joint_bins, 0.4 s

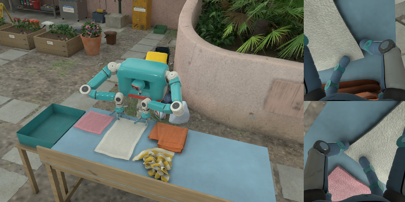R joints 56 42 -82 133 56 -89 103, 269 -148 815, 0 1 -100, 100 -2 0, 27, tips 0 -20 123, 93 0 111, 0 20 123, -92 0 112. L joints 66 34 -92 129 -122 83 -44, 269 98 813, 1 2 -100, -91 -42 -2, 27, tips 0 21 123, 96 0 108, 0 -20 122, -95 0 110. Torso joints 461. Base. Camera 1833 531 2095, -82 -20 -54, -27 96 5

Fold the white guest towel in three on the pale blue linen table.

128 126 121 132 113 127 136 56 128 128 128 128 128 128 128 128 128 128 128 128 129 124 124 131 118 136 138 60 128 128 128 128 128 128 128 127 129 128 128 128 128 128 128 128
